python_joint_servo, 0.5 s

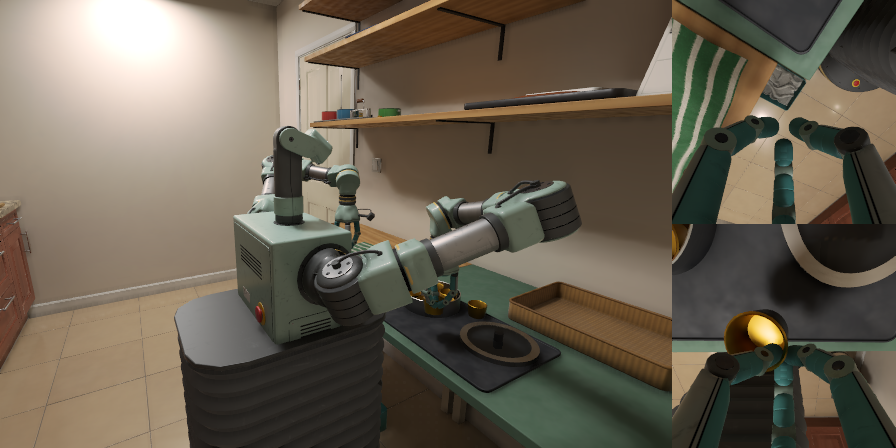R joints 117 30 -108 122 -98 89 0, 394 -107 127, 0 0 -100, -51 -86 0, 1, tips 0 -10 147, 6 4 146, -7 4 146. L joints 140 58 -126 126 -96 100 -92, 364 294 180, 0 0 -100, -49 -87 0, 12, tips 0 14 147, 12 -7 147, -12 -7 147. Torso joints 261. Base. Camera -269 -699 546, 49 84 -24, 86 -51 1
right.servo_j([2.041, 0.526, -1.889, 2.121, -1.718, 1.557, -0.009])
right.gripper.move(0.001)
right.move_thumb(0.000, -0.010, 0.147)
right.move_index(0.006, 0.004, 0.146)
right.move_middle(-0.007, 0.004, 0.146)
left.servo_j([2.445, 1.020, -2.201, 2.197, -1.682, 1.750, -1.610])
left.gripper.move(0.012)
left.move_thumb(0.000, 0.014, 0.147)
left.move_index(0.012, -0.007, 0.147)
left.move_middle(-0.012, -0.007, 0.147)
torso.move(0.261)
base.move(0.000, 0.000, 0.000)

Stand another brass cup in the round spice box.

right.servo_j([1.998, 0.330, -1.882, 1.850, -1.682, 1.570, -0.254])
right.gripper.move(0.000)
right.move_thumb(0.000, -0.001, 0.142)
right.move_index(-0.001, -0.003, 0.140)
right.move_middle(-0.002, -0.002, 0.143)
left.servo_j([2.446, 1.020, -2.200, 2.198, -1.682, 1.750, -1.609])
